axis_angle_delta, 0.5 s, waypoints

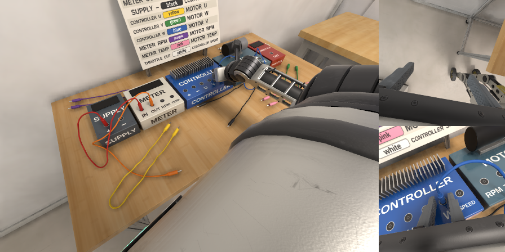R 421 -517 74, 71 -33 -62, -42 -91 0, 25. L 294 429 216, 20 -3 -98, -15 -99 0, 110. Base. Head -43 54. Camera 93 -49 480, 43 -39 -81, -68 -73 0

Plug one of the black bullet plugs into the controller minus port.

right position: -2.3 1.4 3.8; rotation: 0.50 0.84 -0.19 0.1
left position: 0.0 0.0 0.0
base: 0.0 0.0 0.0
